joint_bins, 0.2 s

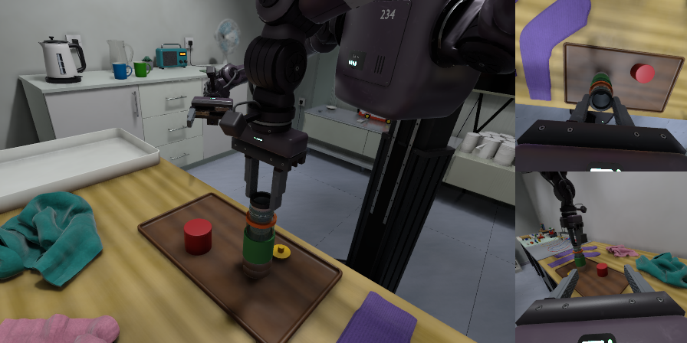R joints -3 64 -15 111 -30 34 -136, 463 -148 193, 33 93 -14, 94 -34 0, 85. L joints 121 38 -126 113 -66 16 8, 446 176 172, 0 0 -100, 47 -88 0, 42. Torso joints 700. Base. Camera 622 545 427, -36 -81 -46, -93 37 7

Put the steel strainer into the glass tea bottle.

128 128 128 128 128 128 128 197 125 127 127 127 130 126 128 134 128 128 128 128
